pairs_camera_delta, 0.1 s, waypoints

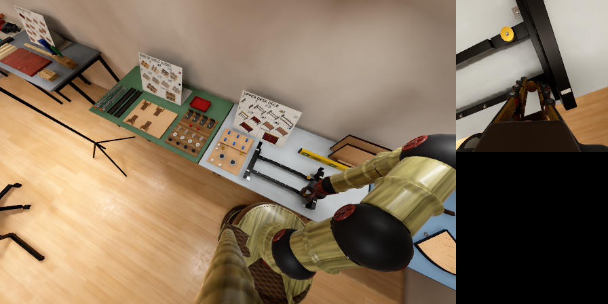R 487 265 966, 1 40 92, 68 67 -30, 23. Base. Camera 1057, 0 -40 -92

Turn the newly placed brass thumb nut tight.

position x=+0 y=+0 z=-1 rotation rx=+0.4 ry=+17.5 rz=+41.2 grip=-23 | base forward=+1 left=+0 turn_left=+0.1
